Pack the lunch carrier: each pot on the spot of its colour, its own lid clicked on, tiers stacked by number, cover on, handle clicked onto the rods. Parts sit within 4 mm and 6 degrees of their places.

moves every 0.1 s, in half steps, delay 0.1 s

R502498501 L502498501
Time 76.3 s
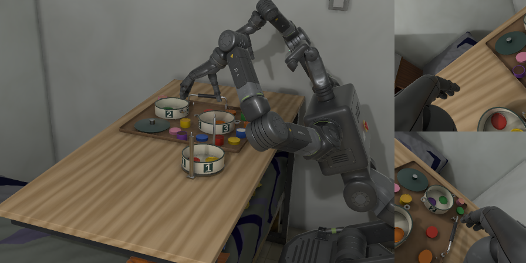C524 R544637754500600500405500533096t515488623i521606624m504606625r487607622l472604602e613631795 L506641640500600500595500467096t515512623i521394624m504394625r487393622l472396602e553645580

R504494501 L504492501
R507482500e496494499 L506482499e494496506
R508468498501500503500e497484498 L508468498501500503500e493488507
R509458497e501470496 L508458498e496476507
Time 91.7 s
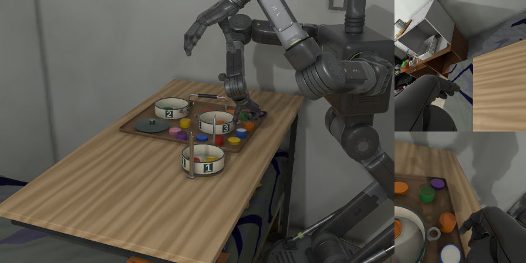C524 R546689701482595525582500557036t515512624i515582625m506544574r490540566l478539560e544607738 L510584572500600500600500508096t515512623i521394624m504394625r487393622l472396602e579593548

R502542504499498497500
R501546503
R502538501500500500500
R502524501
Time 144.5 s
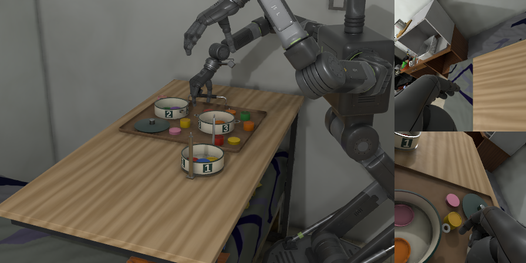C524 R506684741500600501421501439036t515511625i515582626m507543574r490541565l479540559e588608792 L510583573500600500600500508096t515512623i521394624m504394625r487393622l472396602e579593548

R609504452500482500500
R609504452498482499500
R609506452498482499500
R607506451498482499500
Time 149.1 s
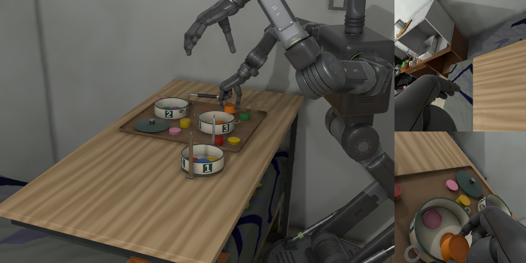C524 R533683728500600500400500502023t515520624i515571625m507545563r490542556l478542551e596613796 L510583573500600500600500508096t515512623i521394624m504394625r487393622l472396602e579593548

R468504512499558502500e438498471
R473508511500546500500e448502473
R477514509501526498500
R483512508
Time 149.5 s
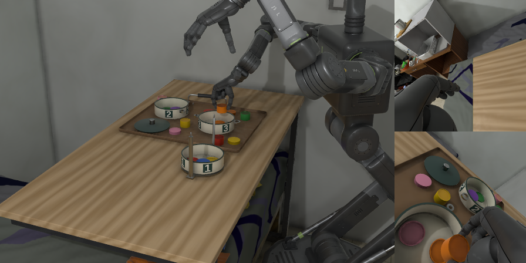C524 R527685730500600500406500535023t515520624i515571625m507545563r490542556l478542551e584613790 L510583573500600500600500508096t515512623i521394624m504394625r487393622l472396602e579593548

R492506504
hold
hold
hold
R503506499501500503500
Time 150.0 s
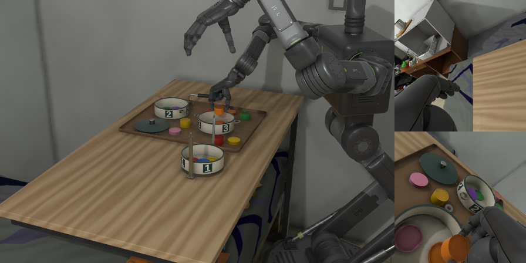C524 R524687731500600500408500539023t515520624i515571625m507545563r490542556l478542551e582613789 L510583573500600500600500508096t515512623i521394624m504394625r487393622l472396602e579593548

R504518501
R504532501
R503540499
R501540498499500502500
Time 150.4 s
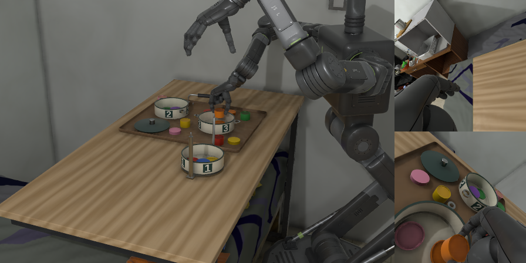C524 R525691731499600500408499539023t515520624i515571625m507545563r490542556l478542551e581615789 L510583573500600500600500508096t515512623i521394624m504394625r487393622l472396602e579593548

R501532498
R503522499
R502516501
R502508501
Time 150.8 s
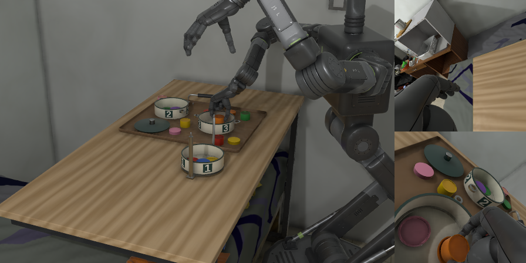C524 R525698731499600500408499539023t515520624i515571625m507545563r490542556l478542551e580618787 L510583573500600500600500508096t515512623i521394624m504394625r487393622l472396602e579593548

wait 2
Rt501507499i501492499
Rt500499500i500499500
R502496501i500501500
Rt500499500i500501500
Rt500498500i500502500
R501496498t500497500i500502500
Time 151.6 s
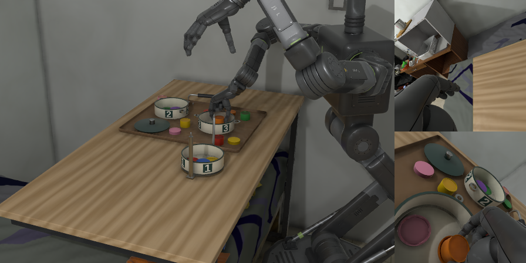C524 R525698731499600500408499539026t515518624i514573626m507545563r490542556l478542551e580618787 L510583573500600500600500508096t515512623i521394624m504394625r487393622l472396602e579593548

R501484498t500492500i500509500m500499504r500500503l500499503
R503466499t500492500i500510499m500498507r500499504
R504442505t501495500m500498507r500498507l501498506e515474510
R508428513i501503500m500500506l501499503
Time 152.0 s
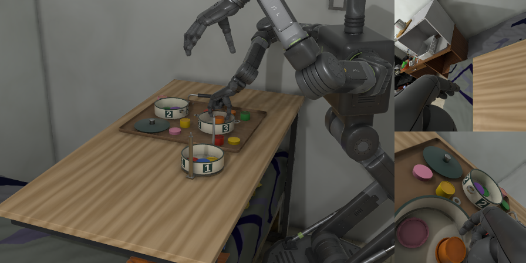C524 R525694731499600500408499539038t514510624i514582625m507544568r490541559l478541553e580618788 L510584573500600500600500508096t515512623i521394624m504394625r487393622l472396602e579593548

R520444542500506500500m500500505r500500504l501498503
R534472571501510498500r500500502l501499503
R543498591501512498500r500500502
R542510593500512500500r500500502
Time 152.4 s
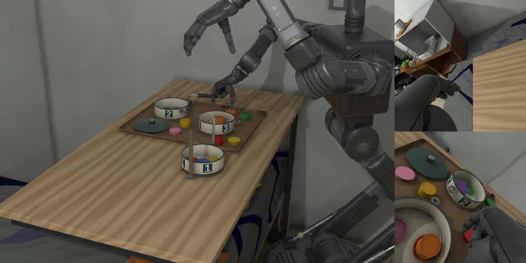C524 R529685741499600500410499543039t515509624i515584626m507543574r490540565l479539558e591613794 L510584573500600500600500508096t515512623i521394624m504394625r487393622l472396602e579593548

R542516588500514500500
R537516578500514500500l500500501
R527516557
R517518536
